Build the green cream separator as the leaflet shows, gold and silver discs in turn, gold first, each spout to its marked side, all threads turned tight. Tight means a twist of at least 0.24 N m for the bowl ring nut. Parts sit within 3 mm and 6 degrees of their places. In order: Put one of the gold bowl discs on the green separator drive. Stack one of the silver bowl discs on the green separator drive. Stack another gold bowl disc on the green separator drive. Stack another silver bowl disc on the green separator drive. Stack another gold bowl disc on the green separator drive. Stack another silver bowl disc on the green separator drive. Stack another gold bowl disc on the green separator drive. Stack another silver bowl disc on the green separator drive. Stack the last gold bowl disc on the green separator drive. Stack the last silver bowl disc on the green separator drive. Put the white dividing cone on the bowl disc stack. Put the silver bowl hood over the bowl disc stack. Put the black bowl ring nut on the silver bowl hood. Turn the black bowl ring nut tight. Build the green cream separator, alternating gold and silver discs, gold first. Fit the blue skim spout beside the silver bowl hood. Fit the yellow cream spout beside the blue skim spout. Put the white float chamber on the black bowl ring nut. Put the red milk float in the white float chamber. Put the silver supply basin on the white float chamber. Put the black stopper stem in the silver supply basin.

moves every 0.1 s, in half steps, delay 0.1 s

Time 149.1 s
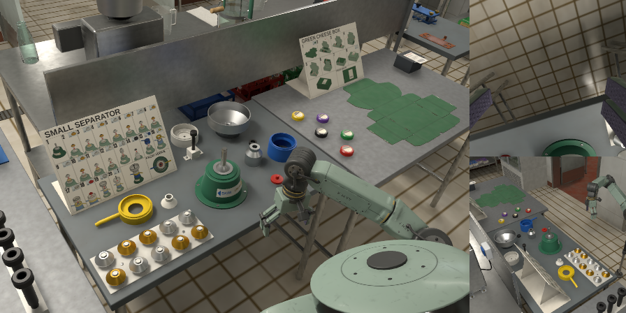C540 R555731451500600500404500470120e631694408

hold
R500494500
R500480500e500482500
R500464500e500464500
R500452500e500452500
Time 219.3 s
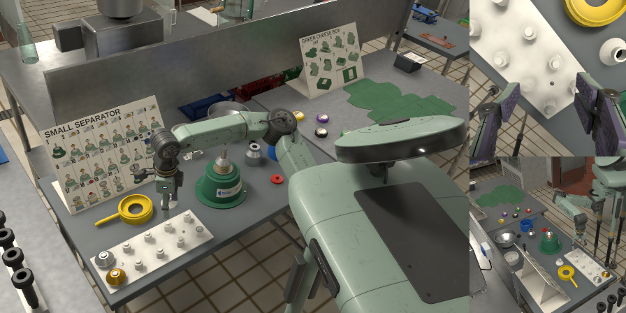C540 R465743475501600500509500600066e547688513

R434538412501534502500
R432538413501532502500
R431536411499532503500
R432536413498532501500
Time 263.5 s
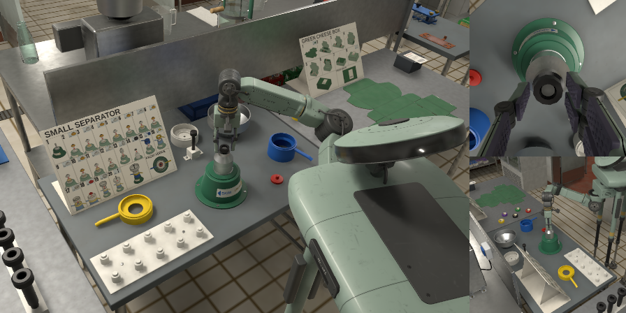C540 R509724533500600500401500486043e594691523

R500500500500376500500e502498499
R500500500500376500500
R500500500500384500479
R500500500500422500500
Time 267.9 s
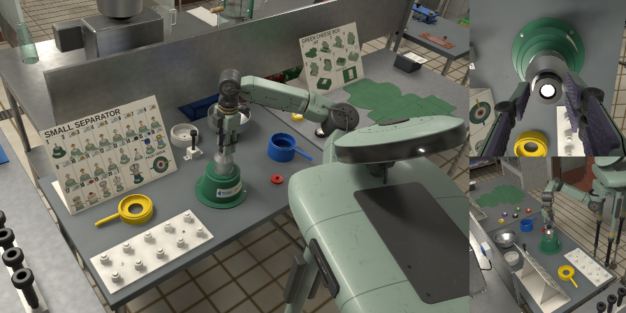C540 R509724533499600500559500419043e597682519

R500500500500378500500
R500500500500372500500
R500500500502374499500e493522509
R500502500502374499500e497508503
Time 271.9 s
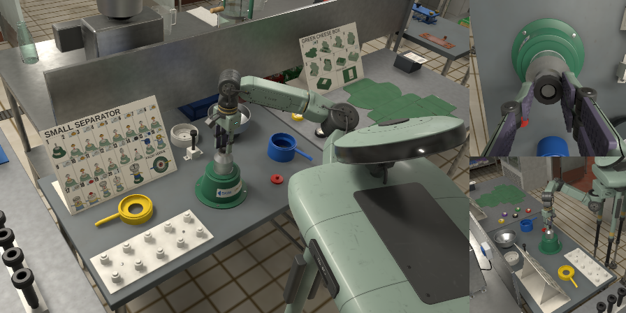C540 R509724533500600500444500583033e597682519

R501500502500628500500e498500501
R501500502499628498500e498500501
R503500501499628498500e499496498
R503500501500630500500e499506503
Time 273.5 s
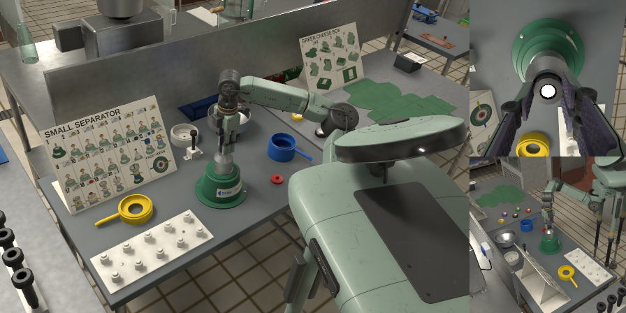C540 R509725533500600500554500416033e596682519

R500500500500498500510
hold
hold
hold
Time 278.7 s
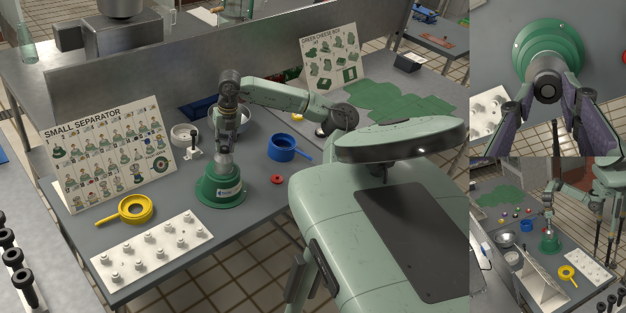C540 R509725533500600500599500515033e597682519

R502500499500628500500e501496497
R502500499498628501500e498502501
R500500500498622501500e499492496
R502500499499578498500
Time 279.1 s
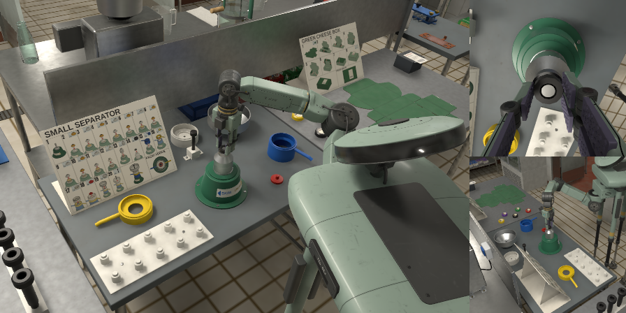C540 R509725533500600500574501432034e597682518

R499500498500534500500
hold
hold
R499500498500520500500
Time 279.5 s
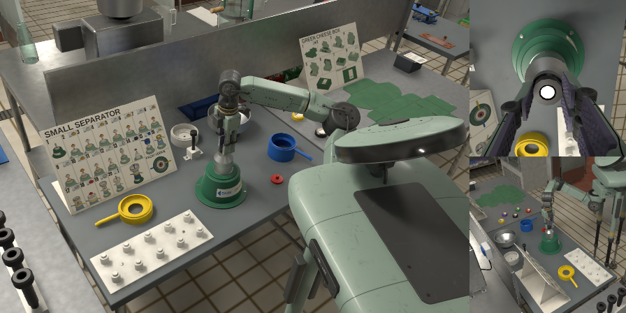C540 R510725533500600500556500417033e597681518

R497500499500536500500
R497500499500542500500
R500500500500538500500
R502500499500522500500
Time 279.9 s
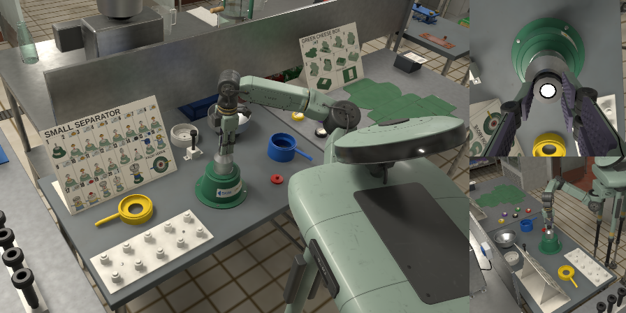C540 R509725533500600500536500407033e597679516

R502500499
hold
hold
R502500499500504500500
R502500499500506500500
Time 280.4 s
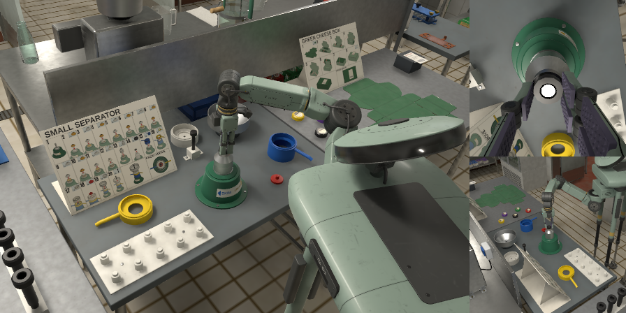C540 R509725533500600501530501405033e597678516

R502500499500508500500
R502500499500508500500
R502500499500508500500e498510507
R500500500499506498500e498518511
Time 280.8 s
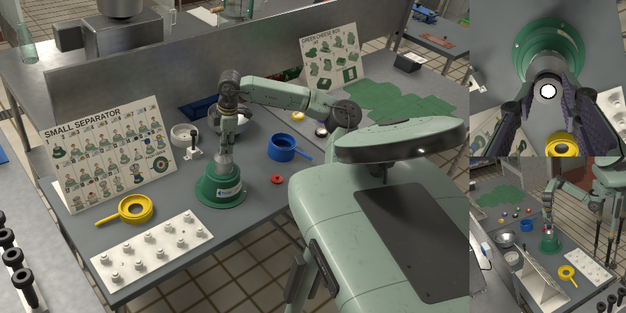C540 R509725533500600501526501403033e597677516

hold
R500500500498502501500
hold
hold
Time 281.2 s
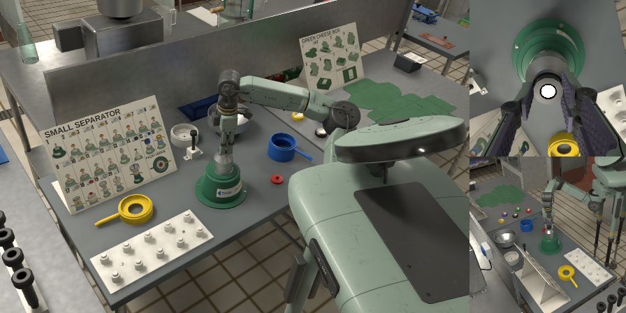C540 R509725533500600500523500403033e597679517

R500500500500502500515
hold
hold
hold
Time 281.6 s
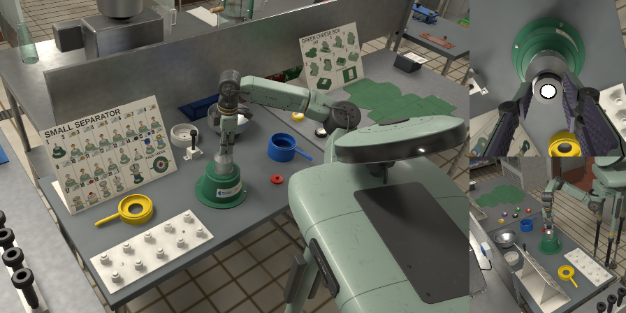C540 R509725533500600500523500403040e597679517

hold
hold
R502488499500498500540
R502466499500498500540
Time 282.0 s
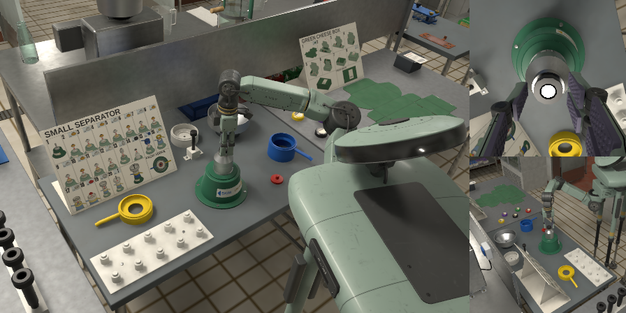C540 R509725533500600500523500403048e597679517

R509454507500490500540
R520458518500478500540
R537478535500460500540
R553498548499444498540
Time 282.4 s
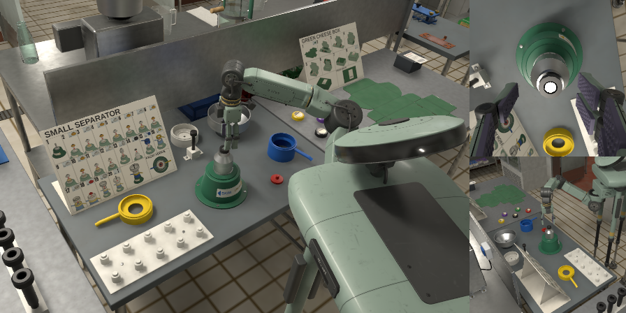C540 R512717535499600500533500406074e597677516

R563516557499432498540
R564528561500428500533
R568538564500424500500
R567542562500424500500
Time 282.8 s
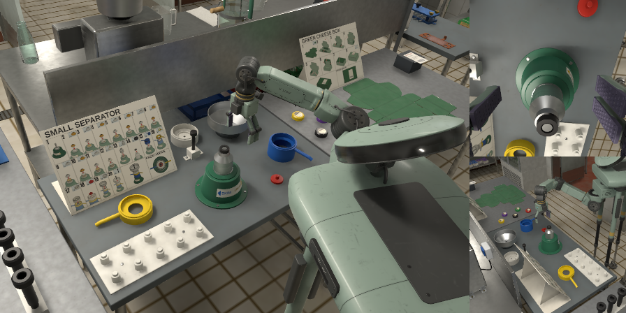C540 R525720547500600500573500431109e605684518

R569546561502424499500
R568548559502426499500e542530497
R569548561502426499500e540524493
R568548564500424500500e535516491
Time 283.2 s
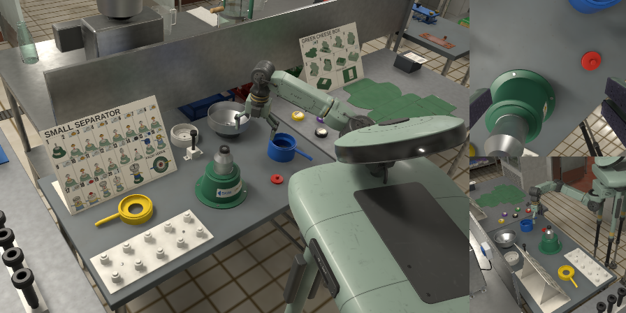C540 R538730560500600500598500478120e614693519

R567548562500424500500e531514492
R567548562502424499500e526522496
R567548562502424499500e522532500
R570548563502424499500
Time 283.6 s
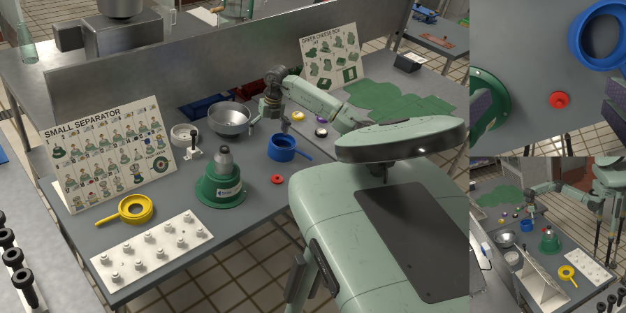C540 R552739573500600500595500531120e620697518

R569548561500426500500
R566546560500426500500
R560542554502432499500
R547534544502446499500
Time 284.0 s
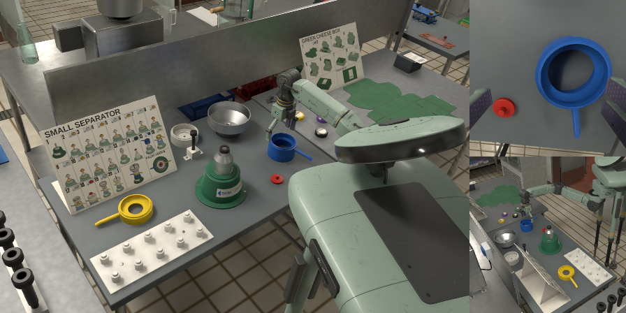C540 R566749585500600499567501574120e623705518

R531520529502466499500
R513508512502484499500
hold
hold
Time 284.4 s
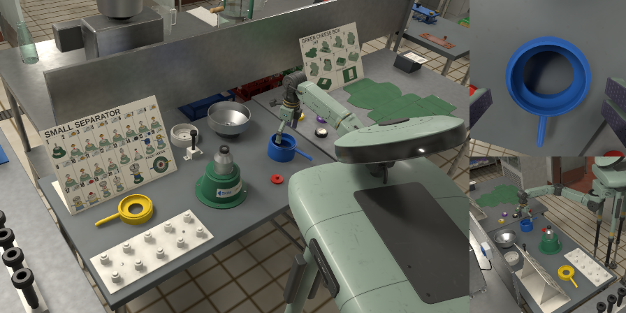C540 R571753590500600500550500587120e624708519

hold
R499526503
R499550503
R499562503
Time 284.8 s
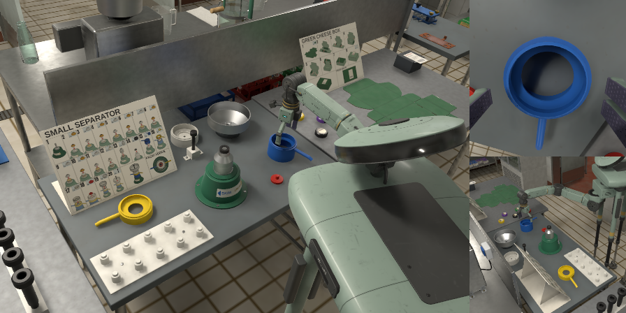C540 R571756591500600500550500587120e624708519

R500552500
R500532500
R500514500
hold
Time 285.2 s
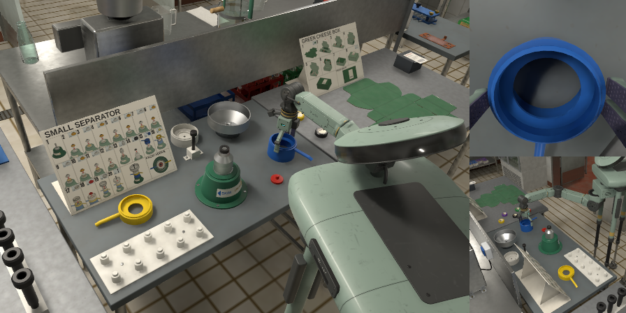C540 R571765591500600500550500587120e625713519

hold
R499500498500500500488
hold
R500500500
hold
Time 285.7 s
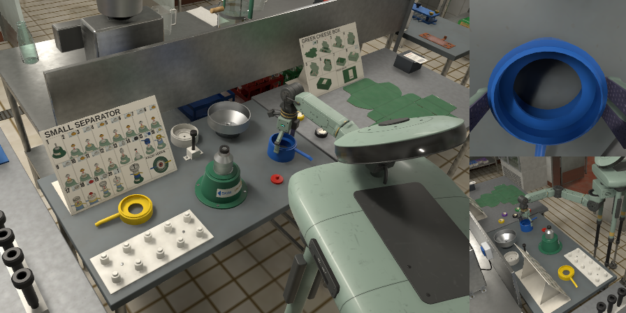C540 R571765591500600500550500587115e625714519

hold
R500500500501500502492
hold
hold
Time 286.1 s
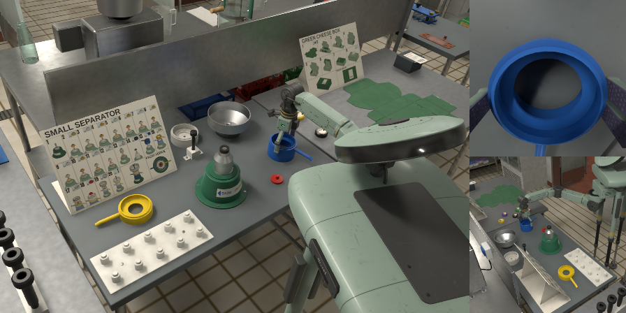C540 R571765591500600500550500587115e625714519

R497474499500502500500
R493444494500506500500
R478416481500518500500
R464406467499530498500
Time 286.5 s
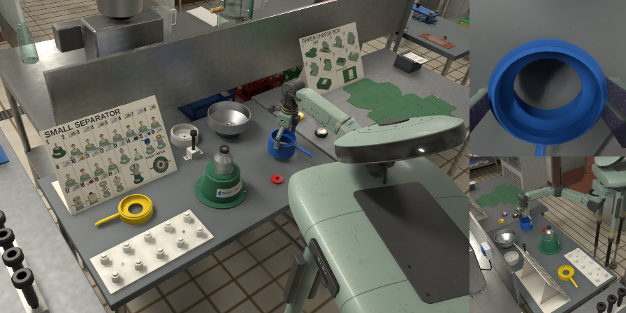C540 R570758590500600501553500585115e625711519

R448408454497542499500
R443414447498548501500
R439422442498554501500
R436426441500554500500
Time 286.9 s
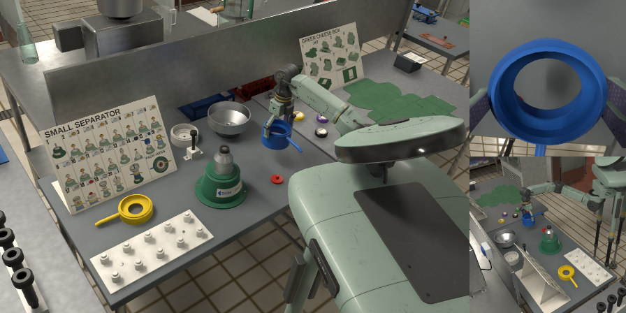C540 R560740580500600500576500565115e622701518

R430428437500558500500
R428430436500560500500
R428434436498562501500
R427440434498562501500e463460497
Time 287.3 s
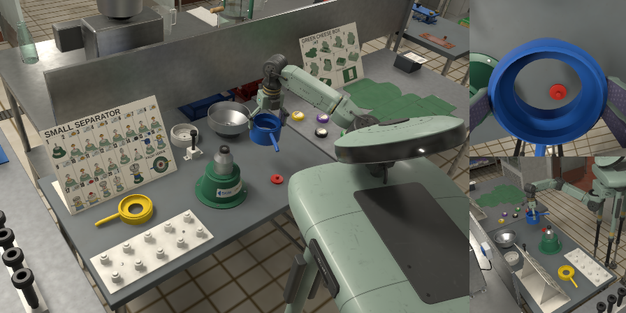C540 R546725567500600501596499529115e617691517

R424446431498564501500e461458494
R421452430500566500500e458454491
R418460427500568500500
R418470427500570500500e454470497
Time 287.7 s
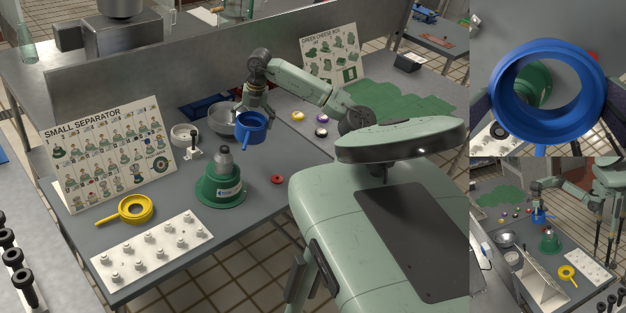C540 R530715553500600501599500484115e609681515

R417482425499572503500e449488507
R417492425499570503500e446506515
R430500437498560501500e452504510
R450504453498544501500e465496503
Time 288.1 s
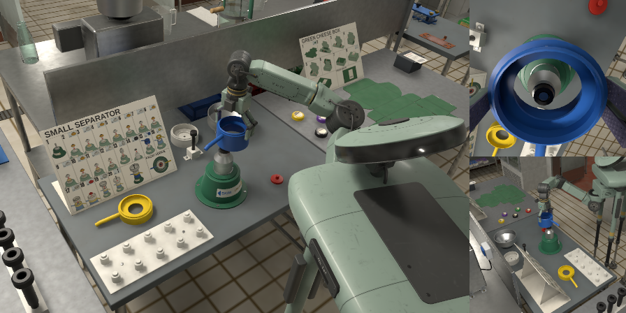C540 R514711537500600501580500439115e599677515

R473504476500524500500
R490502491500510500500
R500500500
hold
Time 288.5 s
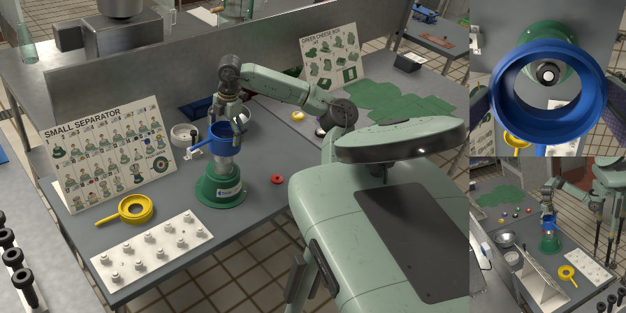C540 R509712533500600500569500428115e594676516

hold
R500504500501498502500
R502510499
R502524499500498500500
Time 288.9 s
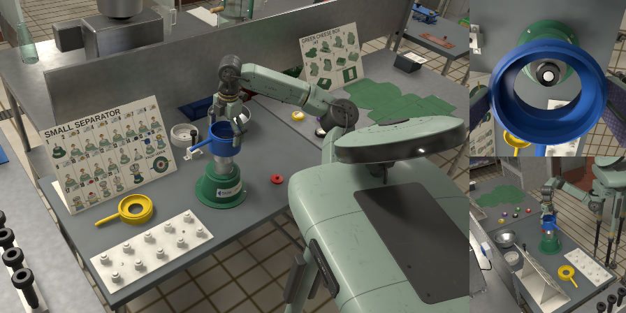C540 R509713533500600500570501428115e594677516

R500538500
R500556500
R500568500
R500580500
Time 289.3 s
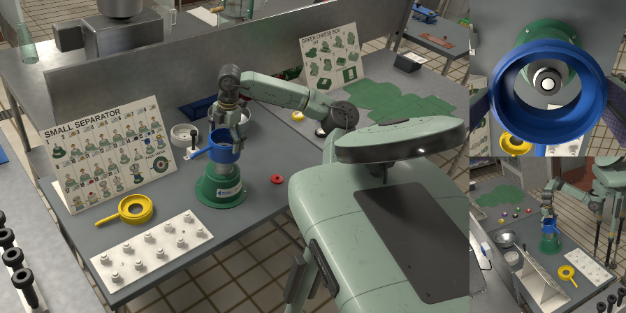C540 R509722533500600500570500429115e596679517

R500582500
R500572500
R500552500
R500528500
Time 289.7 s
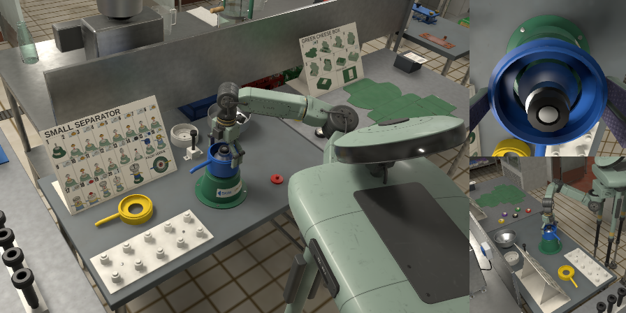C540 R509737533500600500570500429115e598686520

R502514499
Re501510504
hold
hold
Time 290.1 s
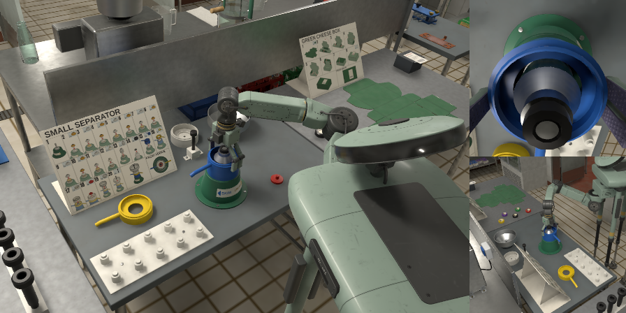C540 R509740533500600500570500429115e598688521

hold
R500500500500500500510
hold
hold
hold
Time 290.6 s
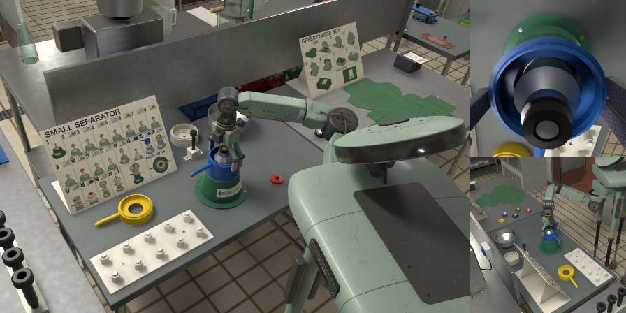C540 R509740533500600500570500429120e598688521

R500486500
R500462500
R494446496
R484446487500498500500
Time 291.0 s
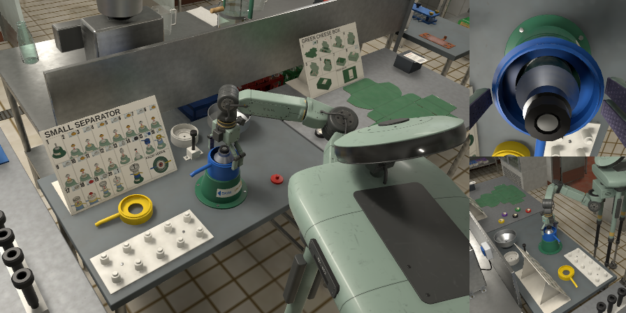C540 R509737533500600500570500429120e598687520

R464464473500496500500
R442488456500492500500
R425510446500490500500
R415526441500490500500
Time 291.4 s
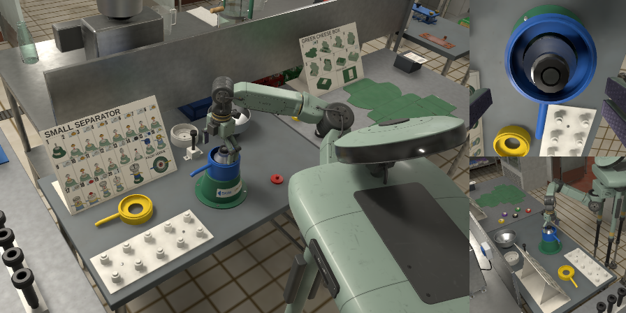C540 R503729528500600500572500430120e591683519

R412538444500490500500
R409544449500490500500
R406548451501490502500
R405550455501490502500e411532498
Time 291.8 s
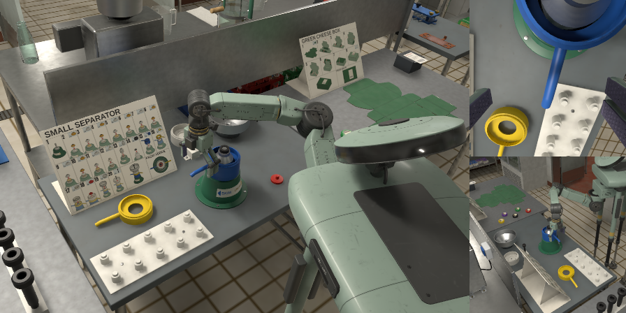C540 R485736516501600500577500436120e575684519

R407550461501490502500
R407552465498490501500
R404550469499490503500
R402550474501490502500
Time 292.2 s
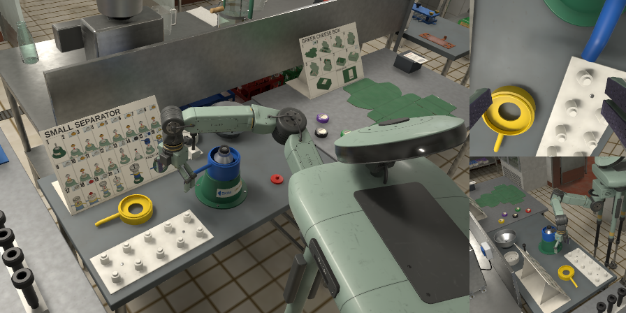C540 R466746507501600500581499442120e555691517

R401550477501490502500
R400550479501490502500
R411544486501492502500
R430534491501494502500
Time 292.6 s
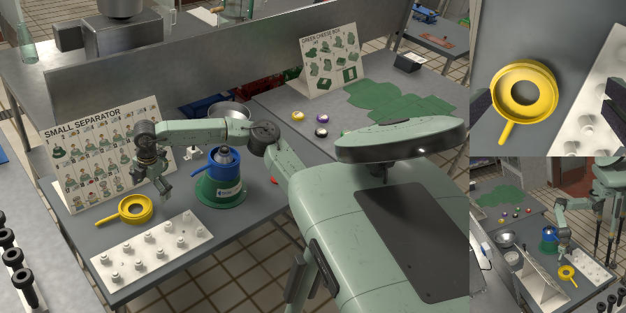C540 R446756502501600499585499447120e536698510

R455522496501496502500
R478510500
hold
hold
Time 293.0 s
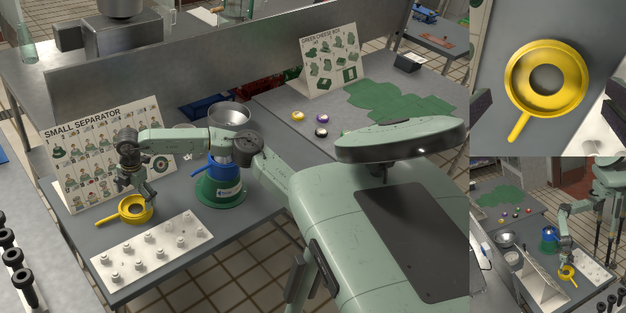C540 R435762500501600499587499450120e525703503

R501500502501500502500
hold
hold
R499526498
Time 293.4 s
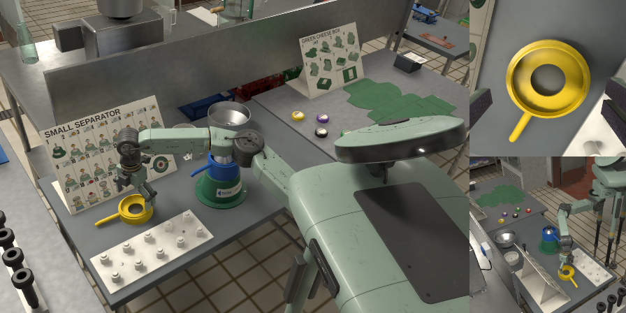C540 R435762500500600500587500450120e526703504

R499550496
R499562496
R499552498
R502534499
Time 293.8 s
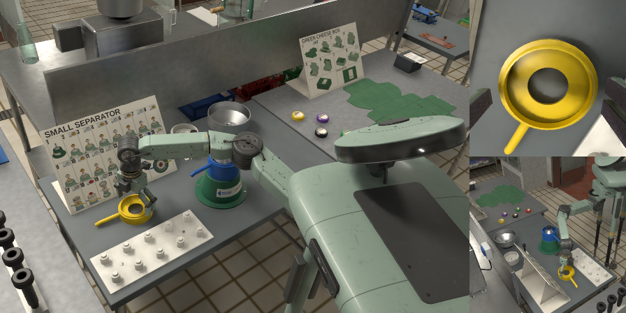C540 R435769500500600500587500450120e526706505

R500516500
hold
R500500500
hold
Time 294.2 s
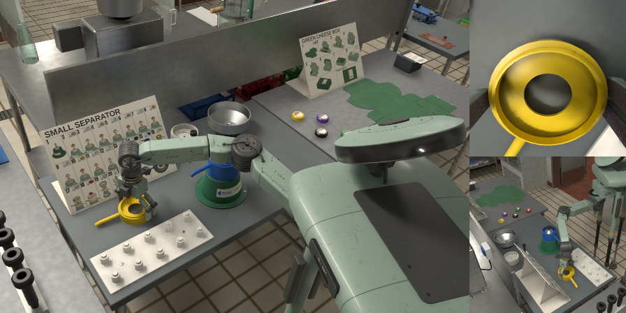C540 R435774500500600500587500450120e526708505

R500500500500500500488
hold
hold
hold
hold
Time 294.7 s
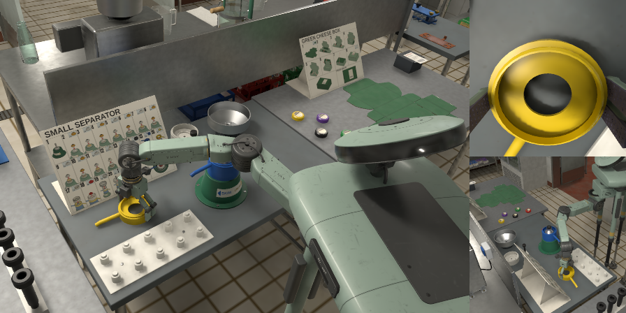C540 R435774500500600500587500450115e526708505

R500500500500500500493
R500500500500500500504
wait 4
R500474500
R503444501500496500500
R510410505500488500500
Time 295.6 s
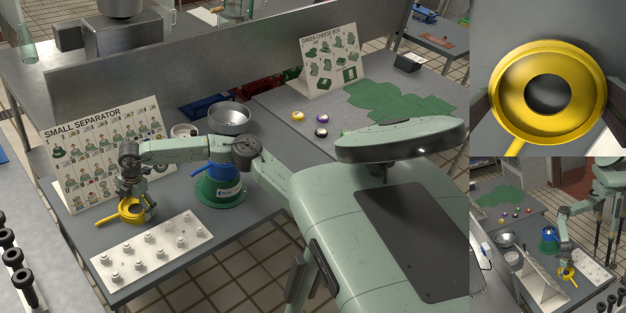C540 R435773500500600500587500450115e526708505

R520396507500476500500
R534392515500458500500
R544398519500444500500
R554410524499432498500
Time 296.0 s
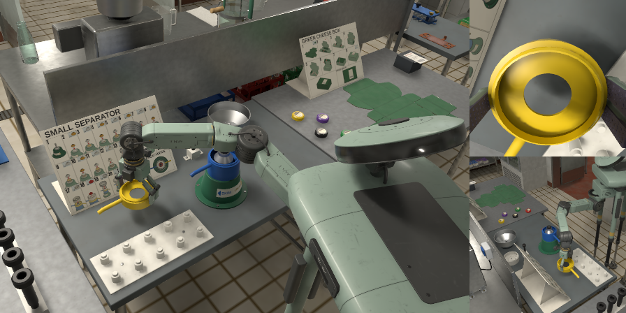C540 R439753501499600500594501465114e530698506

R559426524499426498500
R561442525499424498500
R562450527500422500500
R562458527500422500500
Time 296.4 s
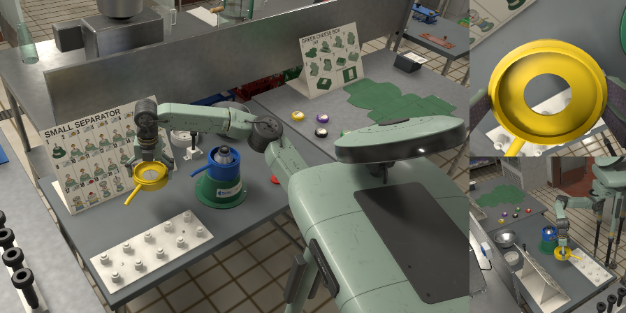C540 R451737506500600500599500516114e540691510

R565462528500420500500
R562468527499422498500
R561472525499424498500
R561474525499420498500
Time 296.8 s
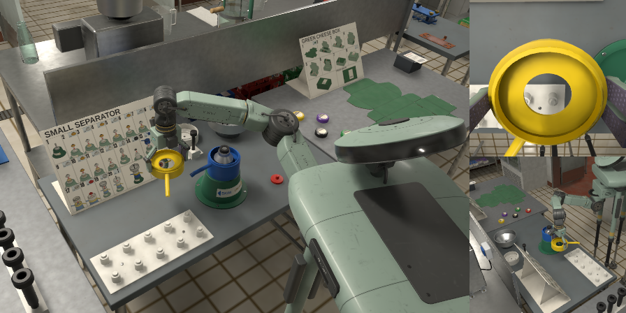C540 R463729512499600500576501565114e552689516

R561476525500422500500e547510520
R562478527500422500500
R562480527499422498500
R562482527501422497500
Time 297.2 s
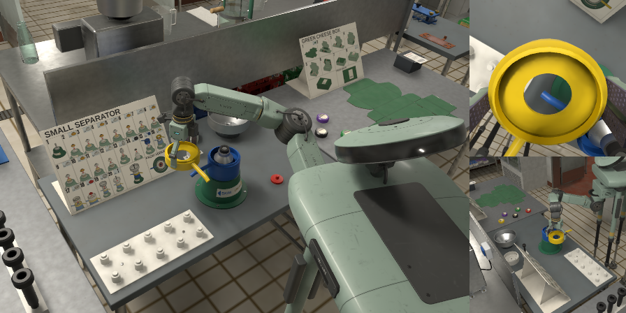C540 R476724518499600500530501596114e563691520

R560484526500422500500e556490506
R562488527500422500500e560488505
R564490527499422498500e556496506
R561494525499422498500e556492502
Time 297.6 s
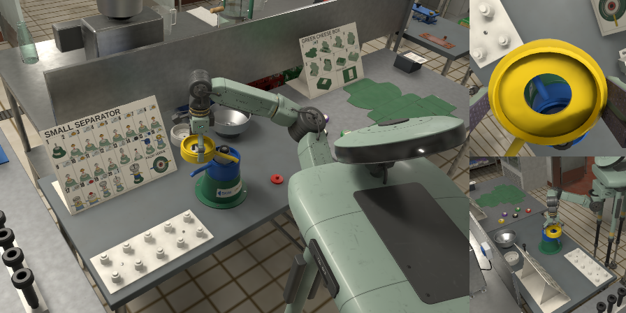C540 R489721523499600500475500597114e574690522

R560496526499422498500e556494500
R562498527500420500500e559496498
R561502525500424500500e559500498
R549504522500438500500e547504499
